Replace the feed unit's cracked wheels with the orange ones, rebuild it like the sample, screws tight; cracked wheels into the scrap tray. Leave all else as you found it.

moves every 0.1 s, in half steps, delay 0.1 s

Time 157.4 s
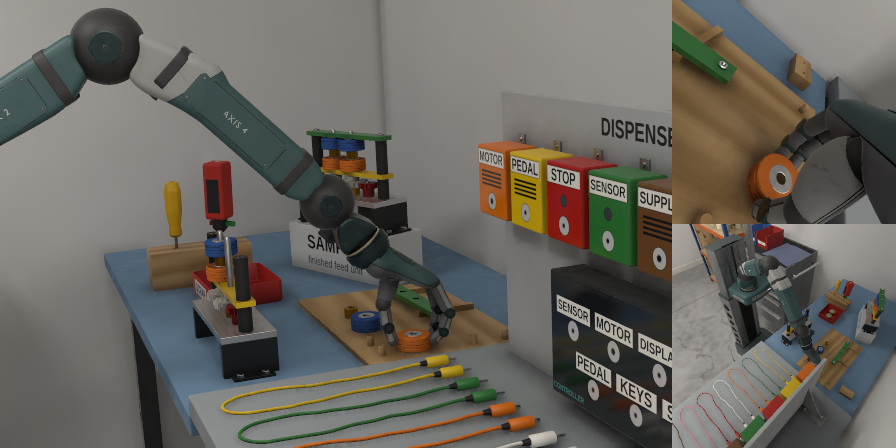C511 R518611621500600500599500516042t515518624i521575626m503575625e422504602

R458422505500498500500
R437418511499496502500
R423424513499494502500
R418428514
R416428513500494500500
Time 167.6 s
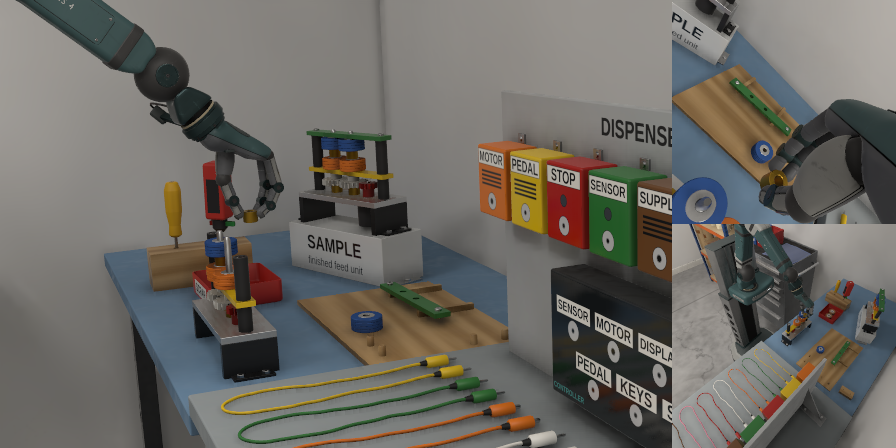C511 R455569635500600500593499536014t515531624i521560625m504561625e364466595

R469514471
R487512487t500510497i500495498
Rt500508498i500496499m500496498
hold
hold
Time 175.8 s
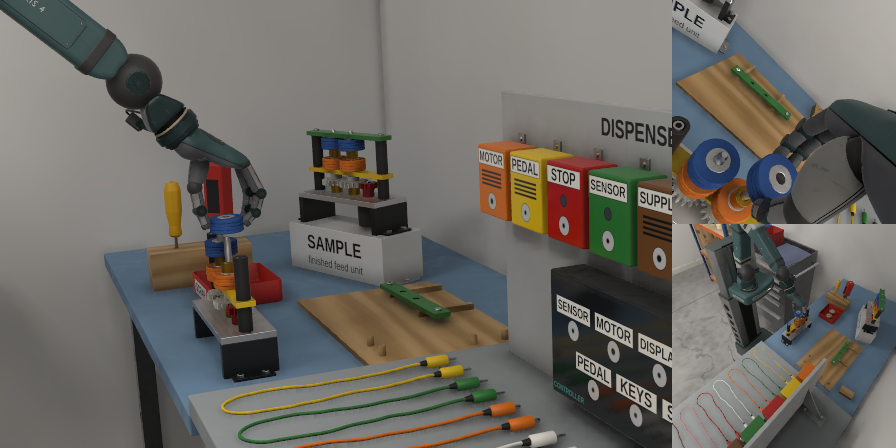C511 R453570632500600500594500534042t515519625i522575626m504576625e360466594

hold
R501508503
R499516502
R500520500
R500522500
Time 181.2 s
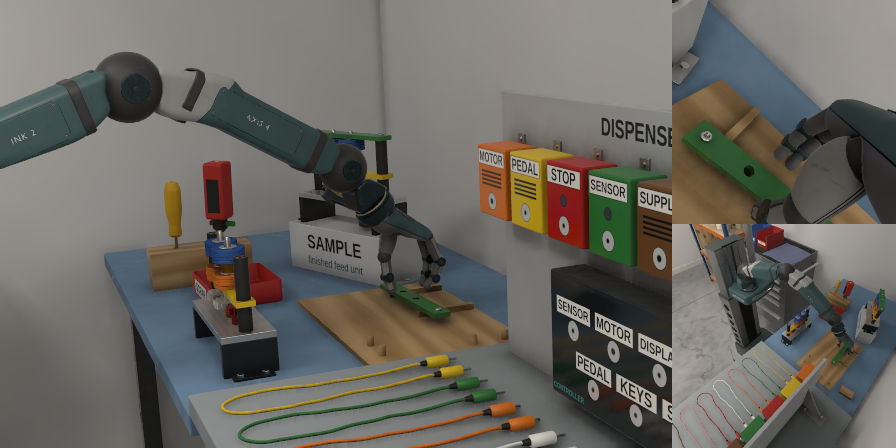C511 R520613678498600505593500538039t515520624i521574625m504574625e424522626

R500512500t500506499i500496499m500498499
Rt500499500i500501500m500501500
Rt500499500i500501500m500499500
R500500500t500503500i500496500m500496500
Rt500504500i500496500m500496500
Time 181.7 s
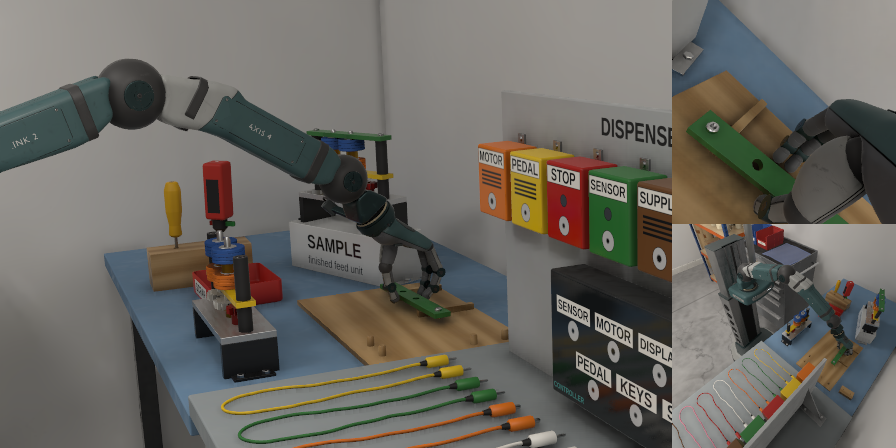C511 R520615678498600505593500538035t515522624i521572625m504572625e424523626

Ri500496500m500496500
Rt500503500i500496500m500496500
Rt500503500i500496500m500496500
Rt500503500i500496500m500496500
Rt500501500i500499500m499500500
Rt500508498i500496499m500499499
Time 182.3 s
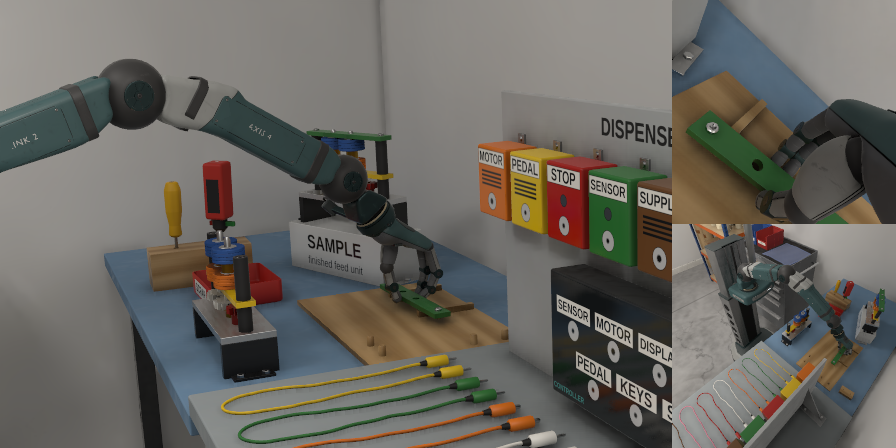C511 R520615678498600505593500538026t515526624i521566625m504567625e424523626

Rt501515496i500492497m500497498
Rt501517495i500490497m501495498
Ri499489497m500494499
hold
Rm500494498
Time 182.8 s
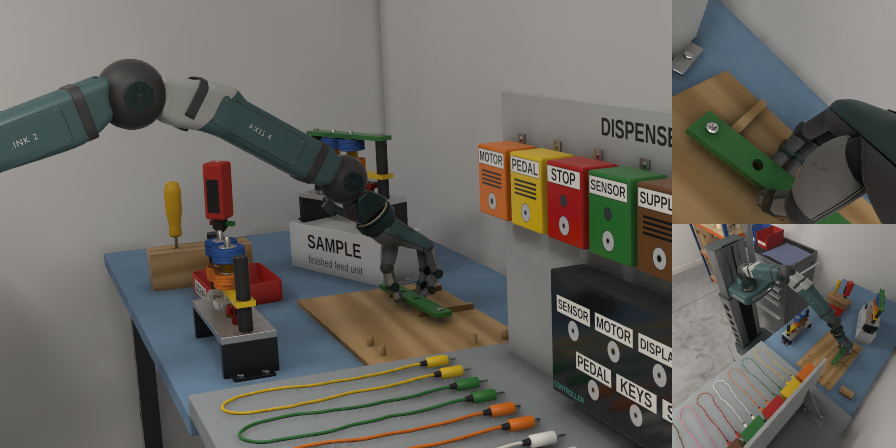C511 R520615678498600505593500538023t515528624i521566625m504566625e424523626

hold
hold
R500486500
R500470500
R498448499
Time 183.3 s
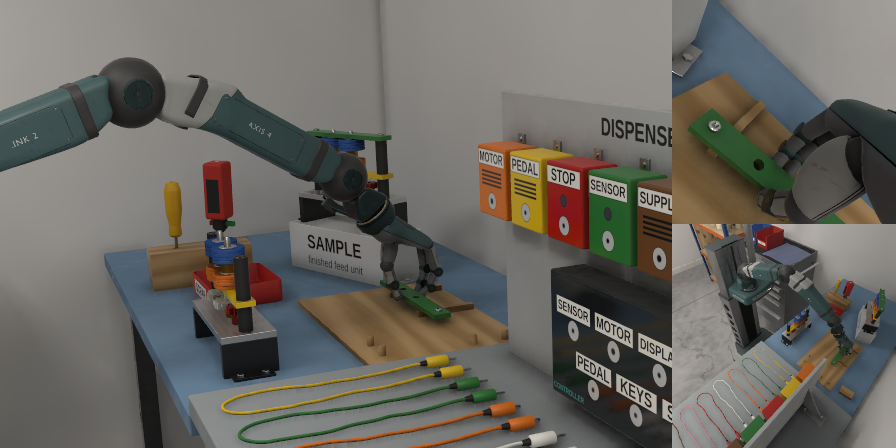C511 R520612678498600505593500538023t515528624i521565625m504566625e424522626

R497430498
R486416493
R471414483
R446426468500502500500
R428440456
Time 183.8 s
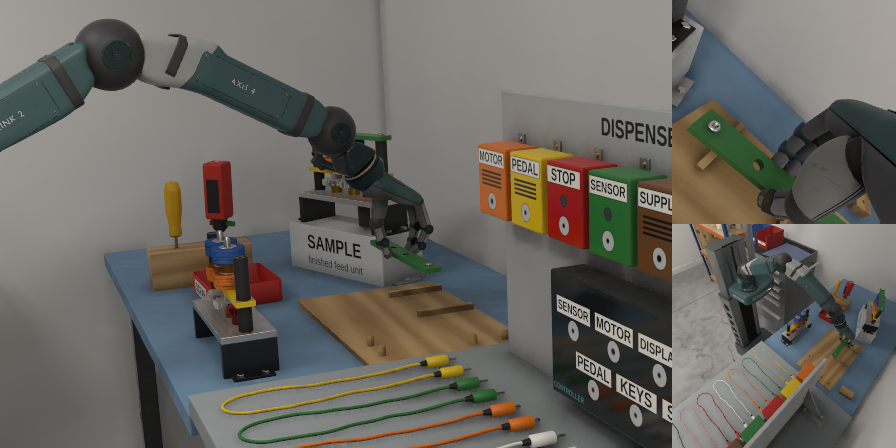C511 R512590673499600505593499537023t515528624i521565625m504566625e416504622

R419446452499502502500
R419448452
R419448452499502502500
R419448452
R419448452499502502500
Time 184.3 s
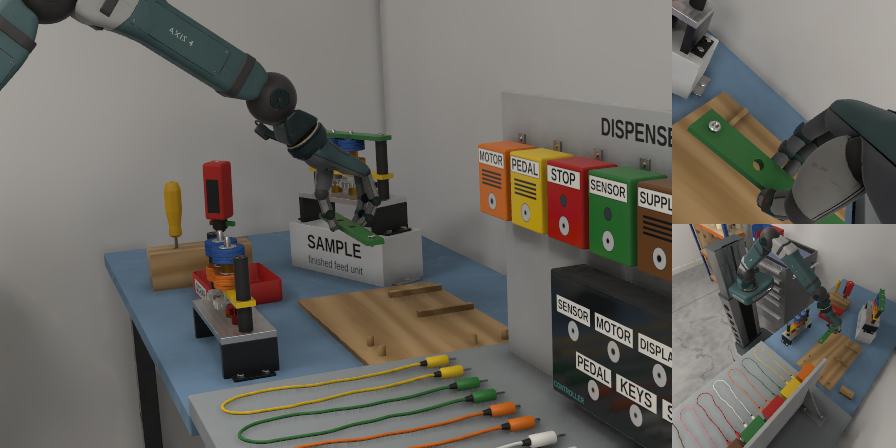C511 R490576660499600505593499536023t515528624i521565625m504566625e397482612

R419450452
R419450452499502502500
R419448452
R417450451499502502500
R417454451
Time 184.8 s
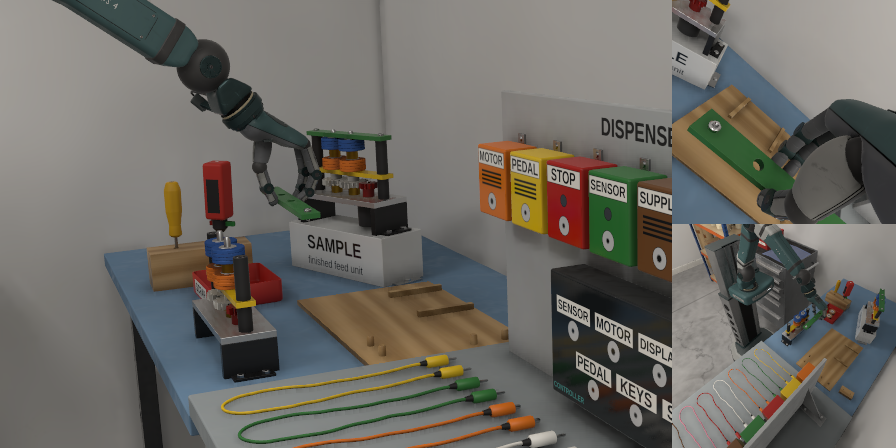C511 R470564649499600506594499535023t515528624i521565625m504566625e374469601

R418464449499504502500
R422474452
R438486463
R458494476499502502500
R482500488
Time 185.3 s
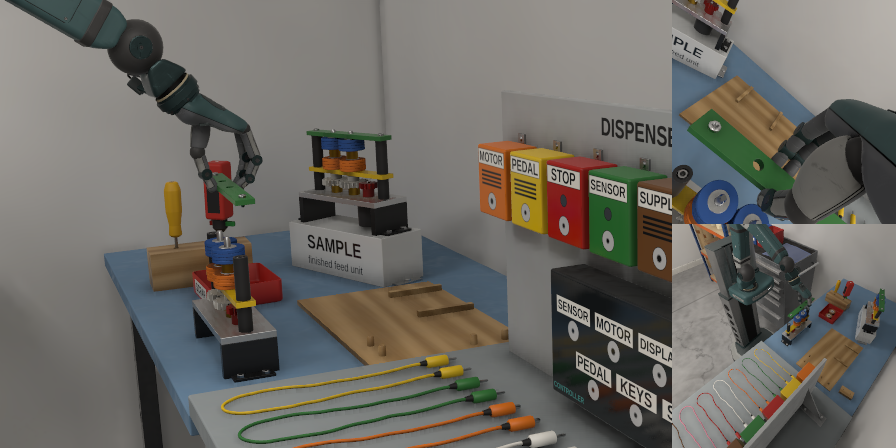C511 R451558639499600506595499532023t515528624i521565625m504566625e354465592

R496500495499500502500
hold
hold
hold
R500516500
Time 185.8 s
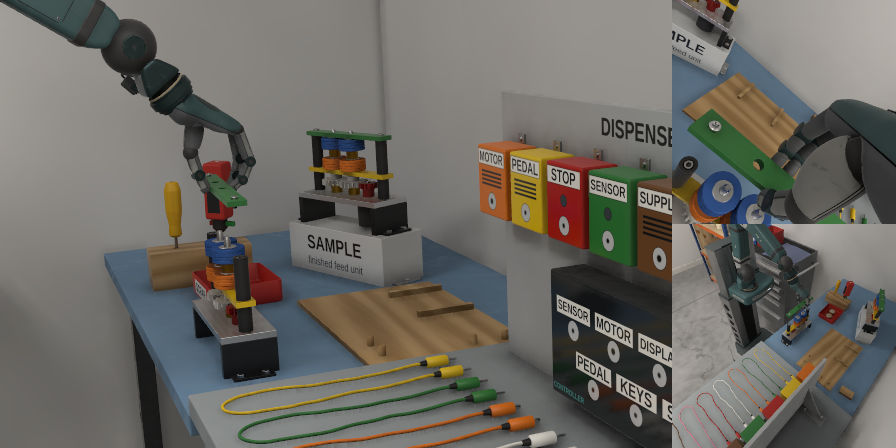C511 R451558638498600505595500532023t515528624i521565625m504566625e354465592

R500534500
R500548500501500498500
R500554500
R500552500501500498500
R500542500
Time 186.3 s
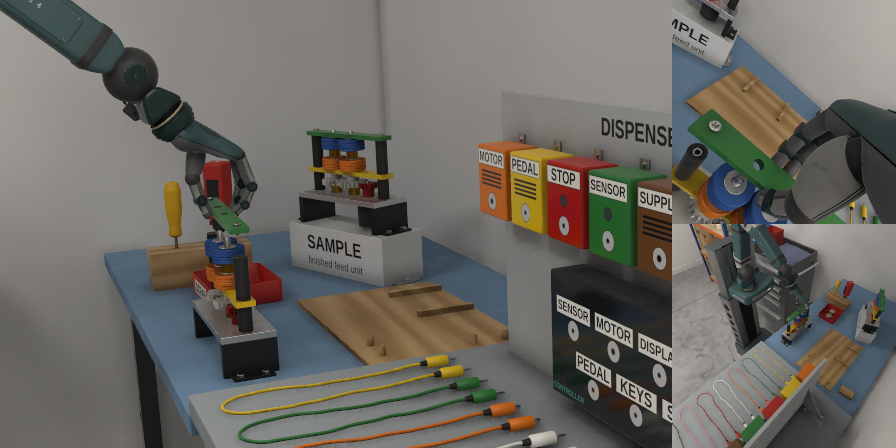C511 R451570639499600506595499532023t515528624i521565625m504566625e360466594

R500522500
hold
R501500498
R501500498
hold
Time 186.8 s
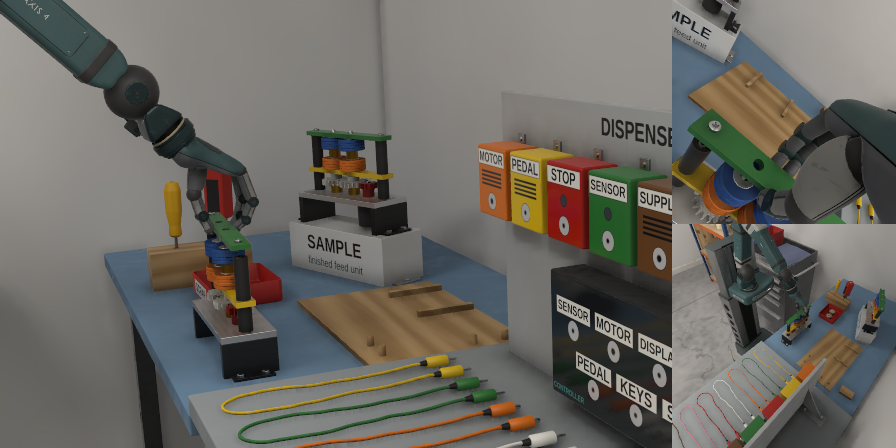C511 R451573639499600506595499532023t515528624i521565625m504566625e362466595

hold
R500504500498498499500
R500508500497498501500
R500510500
R500510500
R501508498
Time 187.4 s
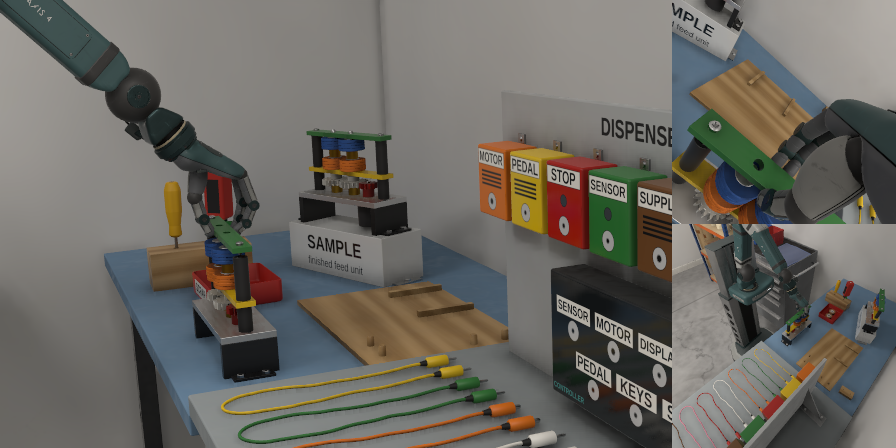C511 R451575639499600505594499533023t515528624i521565625m504566625e364466596

R501506498
R501508498
R500510500
R500506500
hold
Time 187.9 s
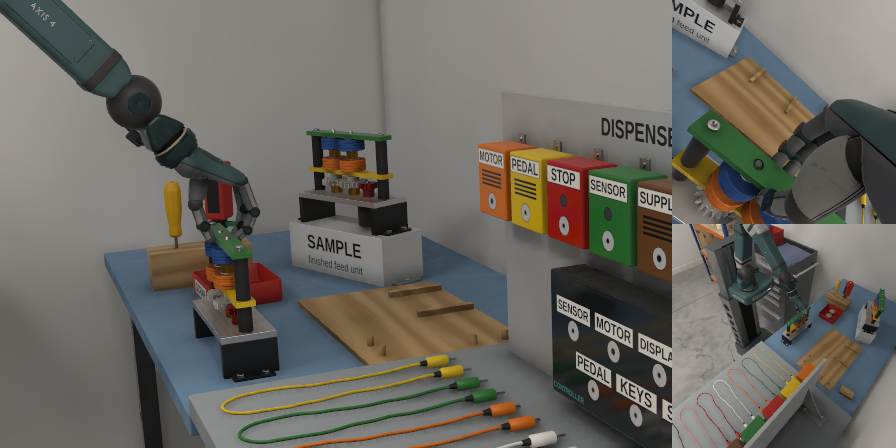C511 R451577638499600505594499533023t515528624i521565625m504566625e365466597

hold
Rt501513497i500491498m500496499
Rt501506499i500496499m500498500
Rt500499500i500501500m500501500
R500502500t500498500i500503500m500503500
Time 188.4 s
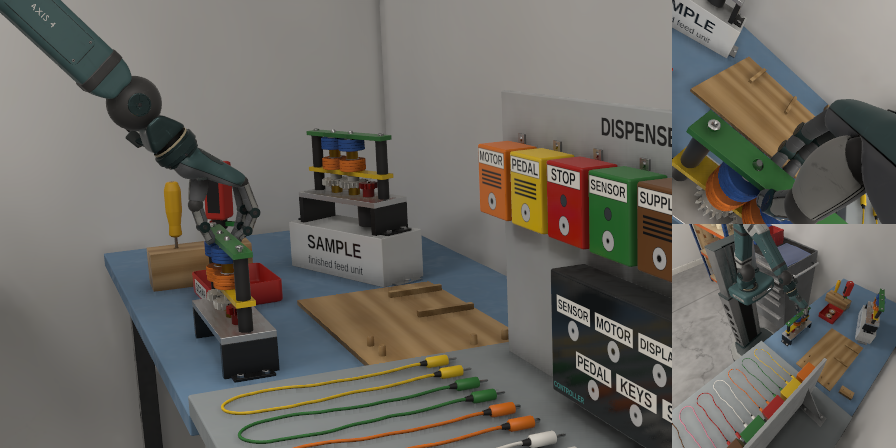C511 R451577638499600505594499533025t515526624i521566625m504566625e365466597

Rt500496500i500505500m500505500
R500502500t500494500i500508500m500508501
Rm500509501
Rm500509501
Rm500503500
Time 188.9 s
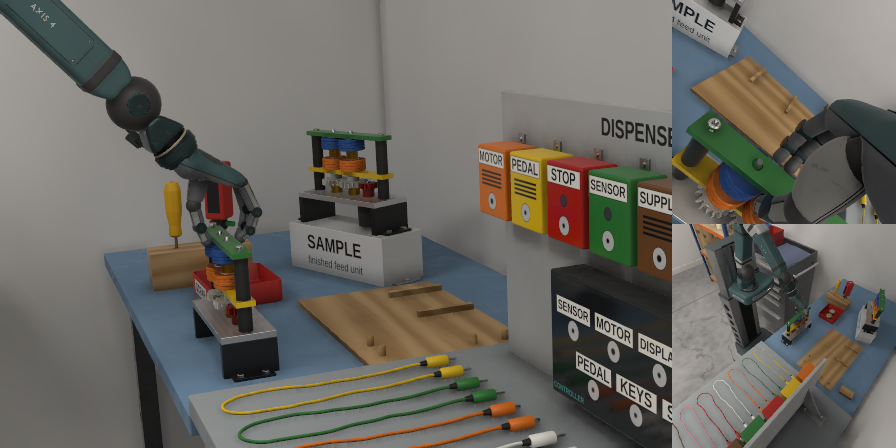C511 R451578638499600505594499533039t515520624i521574625m504575625e365466597

Rm500499500
hold
Rm500498500
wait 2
R500482500t500490500i500510500m500510500
R499466504t500489500i500511500m500511500
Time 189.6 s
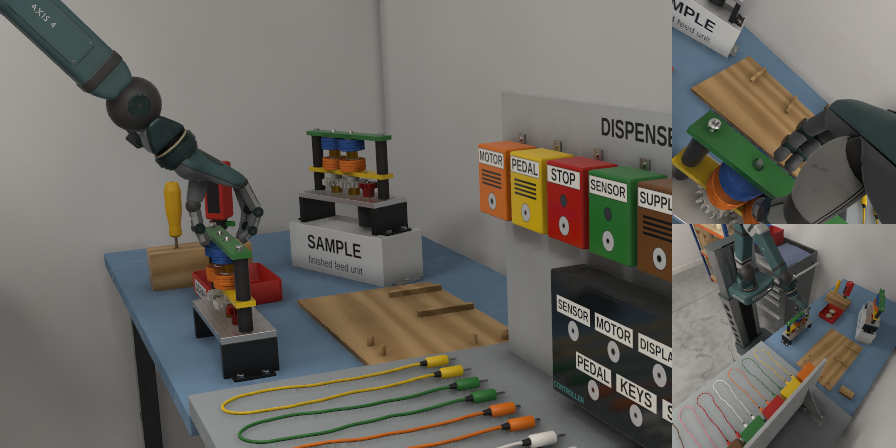C511 R451575638499600505594499533050t515515624i521580625m504579625e364466596

R496456524500494500500
R491456549500488500500
R488466579500480500500
R484480598498474499500
R483486607498474499500
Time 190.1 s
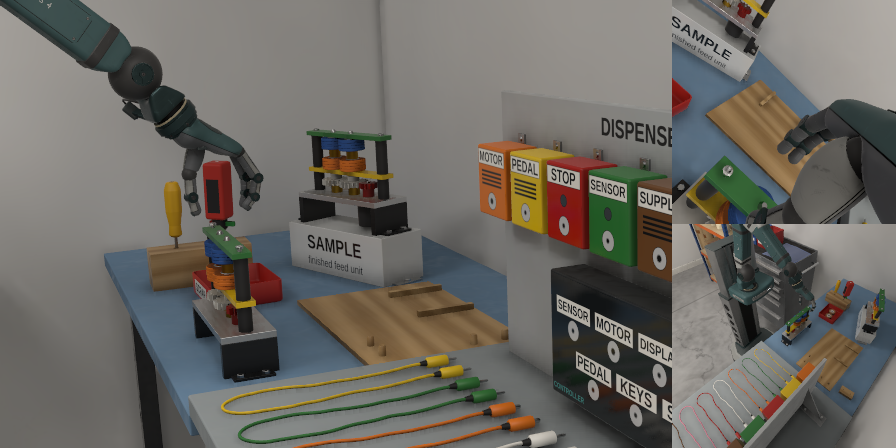C511 R449566656499600504588499548062t515509624i521585625m504585625e362466597

R481488610500474500500
R478488611500476500500
R478488611500476500500
R480488612500478500500
R480488612500478500500
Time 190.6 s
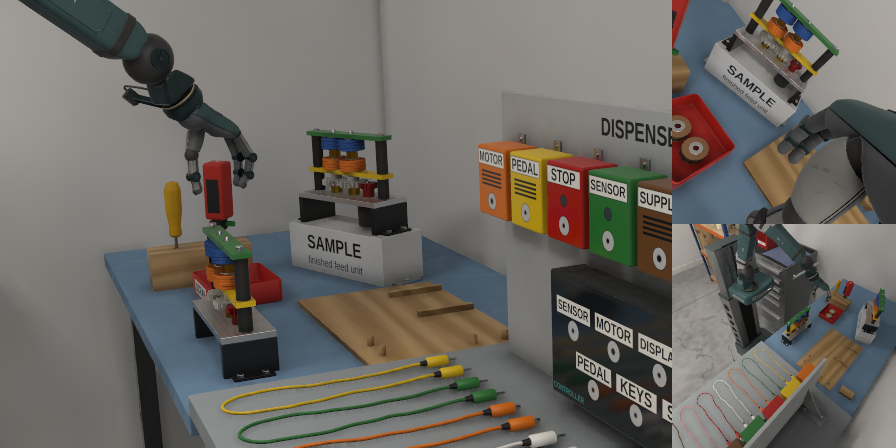C511 R445563681498600502577500564062t515508624i521585625m504585625e369468607

R478488611500478500500
R478488611501480498500
R479488609501482498500
R480488607500482500500
R480488607500482500500
